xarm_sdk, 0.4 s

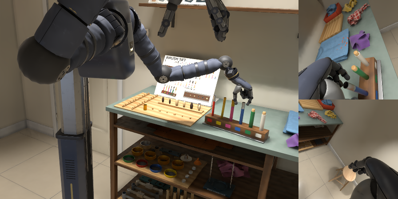R 315 -469 582, 0 0 -100, 100 0 0, 96, tips 15 -12 123, 21 106 124, 4 106 125, -13 107 122, -28 104 102. L 645 318 168, 1 0 -100, -100 5 -1, 25, tips 15 -19 124, 15 -75 125, 6 -43 79, -10 -40 66, -21 -39 59. Base. Camera 281 -1073 643, -7 94 -33, 100 9 3
right.set_servo_cartesian([315.4, -469.2, 582.1, -180.0, -0.1, 89.9])
right.set_gripper_position(850)
right.move_thumb(14.9, -12.0, 123.1)
right.move_index(21.1, 105.6, 124.2)
right.move_middle(3.9, 106.3, 125.3)
right.move_ring(-12.6, 106.7, 121.6)
right.move_little(-28.2, 104.3, 102.2)
left.set_servo_cartesian([645.0, 318.3, 167.5, -179.6, -0.2, -92.8])
left.set_gripper_position(220)
left.move_thumb(14.6, -19.0, 124.3)
left.move_index(15.0, -74.8, 125.2)
left.move_middle(6.2, -43.0, 78.5)
left.move_ring(-9.5, -40.1, 65.7)
left.move_little(-21.4, -39.4, 59.2)
base.move(0.0, 0.0, 0.0)

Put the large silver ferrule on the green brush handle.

right.set_servo_cartesian([315.5, -469.4, 581.7, -179.9, -0.2, 89.9])
left.set_servo_cartesian([625.7, 356.5, 208.2, -180.0, -0.1, -92.1])
left.set_gripper_position(143)
left.move_thumb(15.6, -24.4, 123.9)
left.move_index(16.0, -70.3, 124.7)
left.move_middle(6.2, -42.6, 73.3)
left.move_ring(-9.6, -40.2, 65.5)
left.move_little(-21.1, -38.6, 58.6)
base.move(0.0, 0.1, 0.0)
